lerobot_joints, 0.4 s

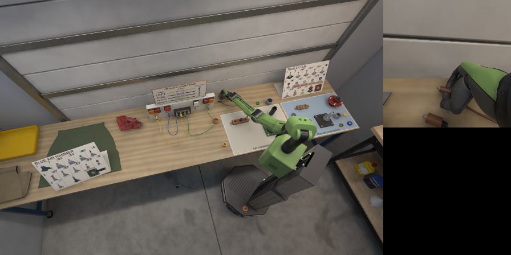R joints 45 19 36 -36 59, 734 -392 2, 42 23 -88, 54 -84 4, 3, tips 19 31 107, 19 54 109, 7 44 65, -10 42 58. Torso joints 670. Base. Camera 195 679 1600, 30 -35 -89, -77 -64 0
{"j1.pos": 44.7, "j2.pos": 18.6, "j3.pos": 36.4, "j4.pos": -36.4, "j5.pos": 58.6, "grip.pos": 3, "thumb_x.pos": 18.6, "thumb_y.pos": 31.1, "thumb_z.pos": 106.9, "index_x.pos": 19.1, "index_y.pos": 54.4, "index_z.pos": 108.9, "middle_x.pos": 6.7, "middle_y.pos": 44.0, "middle_z.pos": 64.9, "ring_x.pos": -10.1, "ring_y.pos": 41.5, "ring_z.pos": 57.7, "t1.pos": 670.2, "forward.pos": 0.0, "left.pos": 0.0, "turn_left.pos": 0.0}

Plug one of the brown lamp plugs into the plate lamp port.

{"j1.pos": 39.6, "j2.pos": 20.0, "j3.pos": 56.4, "j4.pos": -49.2, "j5.pos": 67.8, "grip.pos": 0, "thumb_x.pos": 17.2, "thumb_y.pos": 34.7, "thumb_z.pos": 103.2, "index_x.pos": 21.1, "index_y.pos": 43.2, "index_z.pos": 101.7, "middle_x.pos": 6.7, "middle_y.pos": 45.0, "middle_z.pos": 63.0, "ring_x.pos": -10.0, "ring_y.pos": 42.4, "ring_z.pos": 55.8, "t1.pos": 670.3, "forward.pos": 0.0, "left.pos": 0.0, "turn_left.pos": 0.0}
